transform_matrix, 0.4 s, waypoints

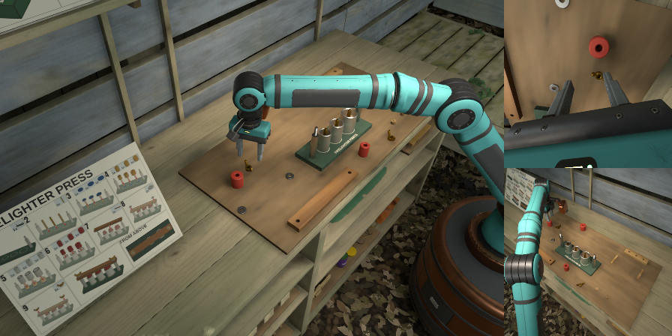R 916 402 122, 0 -1 -100, 99 11 0, 51. Camera 513 1213 960, 31 -64 -70, -90 -44 0
matrix: -0.115 0.993 -0.004 0.916 0.993 0.115 -0.008 0.402 -0.007 -0.005 -1.000 0.122; gripper: 0.051

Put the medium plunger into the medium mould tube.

matrix: -0.099 0.995 -0.001 0.943 0.995 0.099 0.000 0.441 0.000 -0.001 -1.000 0.080
